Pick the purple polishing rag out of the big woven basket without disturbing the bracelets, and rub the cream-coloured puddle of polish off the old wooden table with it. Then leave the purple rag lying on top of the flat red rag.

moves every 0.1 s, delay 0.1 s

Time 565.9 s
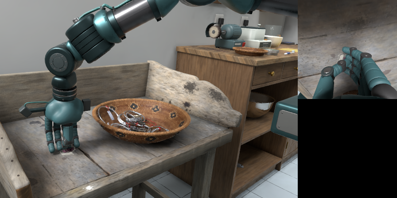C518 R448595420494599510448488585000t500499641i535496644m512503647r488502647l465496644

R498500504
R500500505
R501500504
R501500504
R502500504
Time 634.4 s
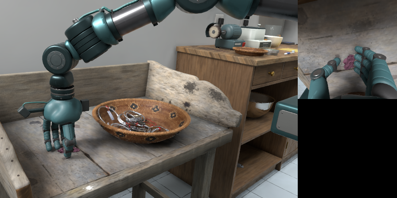C518 R449596418500600500448500585037t500471644i535527647m512527647r488527647l465527647

R496500505
R497501504
R498501504
R499500503
hold
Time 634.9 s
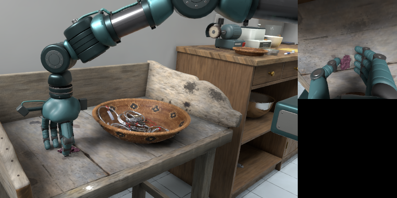C518 R447596420500600500448500585037t500471644i535527647m512527647r488526647l465527647

hold
R501500499
R502500498
R503500497
R504500496
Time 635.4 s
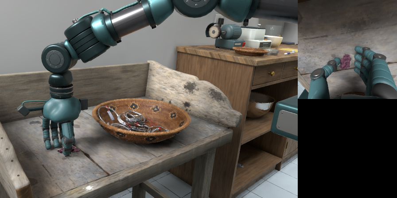C518 R448596419500600500448500585037t500471644i535527647m512527647r488527647l465527647

R504500496
R504500495
R504500495
R504500496
R503500497
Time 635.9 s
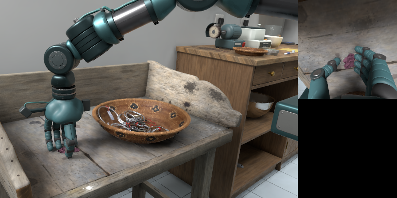C518 R450596417500600500448500585038t500471644i535527647m512527647r488527647l465527647

R503501498
R502500499
hold
R500500502
R500500503
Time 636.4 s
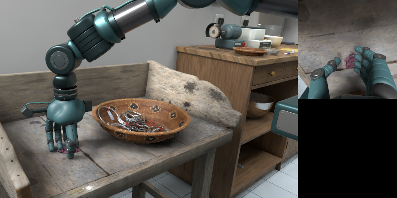C518 R451596417500600500448500585038t500471644i535527647m512527647r488527647l465527647

R499500504
R498500504
R497501505
R497500505
R497500505
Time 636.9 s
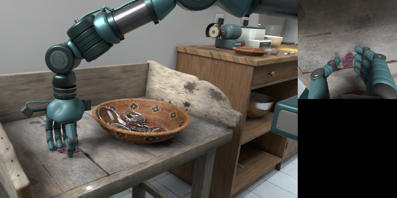C518 R450596419500600500448500585037t500471644i535527647m512527647r488527647l465527647

R497500504
R497500504
R497500503
hold
R498500499
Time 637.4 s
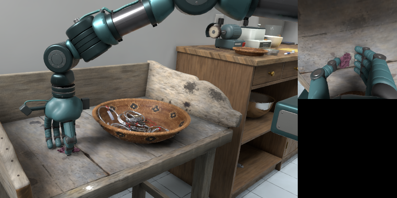C518 R448596421500600500448500585037t500471644i535527647m512527647r488527647l465527647

R499501498
R500501497
R501500497
R500500498
R498500502501500501500
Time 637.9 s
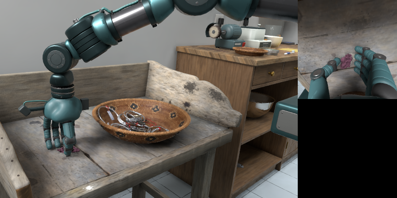C518 R448596420500600500448500585038t500471644i535527647m512527647r488527647l465527647

R496499507503500502500
R494499509504500502500
R493499510505500502500
R493499511504500502500
R493499511503500502500
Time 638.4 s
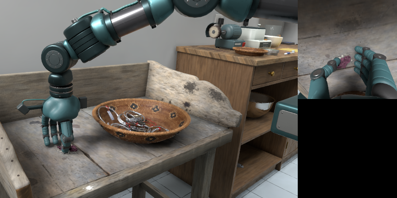C518 R445595423496600506448493585038t500471644i535527647m512527647r488527647l465527647

R494499511503500501500
R495500508502500501500
R496500506
R497497504
R499494501
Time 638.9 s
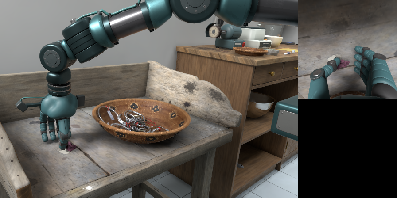C518 R442594428494599509448490585038t500471644i535527647m512527647r488527647l465527647

R500491500
R500491500
R500491500
R500493500
hold
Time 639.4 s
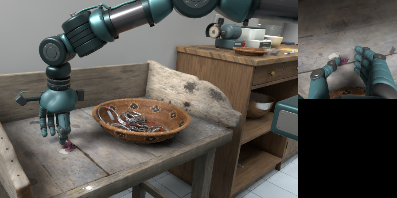C518 R442590428494599509448489585038t500471644i535527647m512527647r488527647l465527647

hold
R500500500
hold
R501500500t500498500i500502500m500502500r500502500l500502500
R504500499499500499500t500494500i500505500m500506500r500505500l500505500
